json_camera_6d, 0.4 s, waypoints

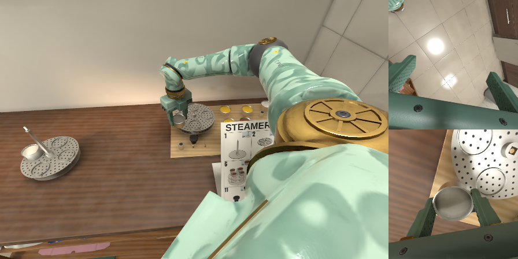R -64 -41 735, 2 70 72, 80 -43 41, 53. L -373 243 158, -13 95 27, -56 15 -82, 110. Base. Head -53 46. Camera 610, 0 -70 -72
{"right": {"position": [-0.064, -0.041, 0.735], "rotation": [-0.594, -0.570, 0.569, 0.805, -0.433, 0.406], "gripper": 0.053}, "left": {"position": [-0.373, 0.243, 0.158], "rotation": [0.821, 0.256, -0.510, -0.555, 0.152, -0.818], "gripper": 0.110}, "base": [0.000, 0.000, 0.000], "head": [-0.933, 0.798]}

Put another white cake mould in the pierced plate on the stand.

{"right": {"position": [-0.065, -0.041, 0.735], "rotation": [-0.594, -0.569, 0.569, 0.805, -0.434, 0.405], "gripper": 0.048}, "left": {"position": [-0.374, 0.244, 0.158], "rotation": [0.821, 0.255, -0.511, -0.556, 0.153, -0.817], "gripper": 0.110}, "base": [0.043, 0.038, 0.038], "head": [-0.933, 0.798]}
